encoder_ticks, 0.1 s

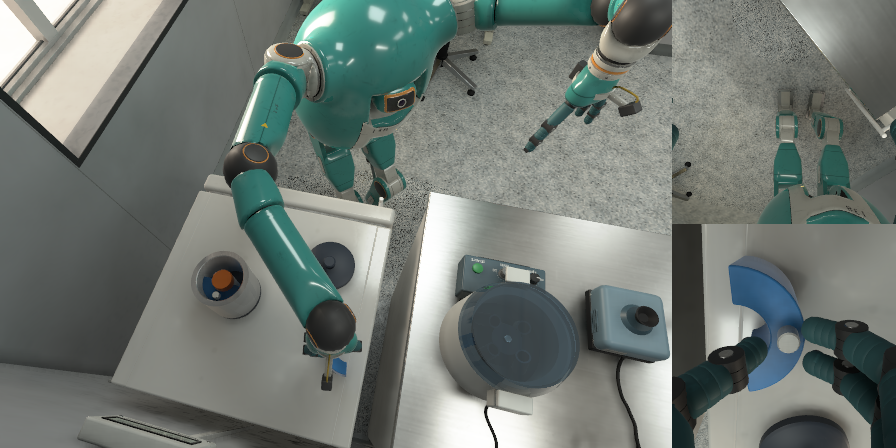R joints -65 146 77 49 -67 85 -54, 576 -457 96, -2 -3 -100, -56 -83 4, 21, tips 0 -19 145, 12 19 146, -12 19 146. L joints 123 57 -59 88 -71 114 -24, 482 135 292, 0 0 -100, 0 -100 0, 126, tips 0 75 145, 12 -74 147, -12 -74 147. Torso joints 422. Base. Camera 682 -484 878, -39 21 -90, 52 85 -3
1313,3714,2922,2605,1285,3019,1438,21,0,-19,145,12,19,146,-12,19,146,3442,2697,1379,3054,1240,3347,1770,126,0,75,145,12,-74,147,-12,-74,147,422,0,0,2048

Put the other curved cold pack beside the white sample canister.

1305,3715,2918,2607,1288,3007,1438,14,0,-12,143,12,13,145,-12,13,145,3442,2698,1379,3055,1240,3347,1770,126,0,75,145,12,-74,147,-12,-74,147,422,0,0,2048
